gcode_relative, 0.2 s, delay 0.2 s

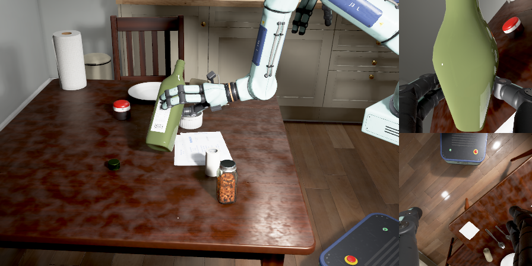R 530 49 329, 0 0 -100, 0 100 0, 152, tips 0 -92 177, 15 90 178, -15 90 178. L 612 647 151, 66 70 -27, 36 -61 -71, 70, tips 0 51 176, 15 -42 178, -15 -42 178. Camera -347 1399 696, 66 -60 -46, -67 -74 1

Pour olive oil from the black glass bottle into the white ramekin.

T2 G91 G1 X3.5 Y-7.2 Z-9.1 A6.8 B4.3 C-0.2 S55.7
T2 M100 (index) 0.0 -1.0 0.1
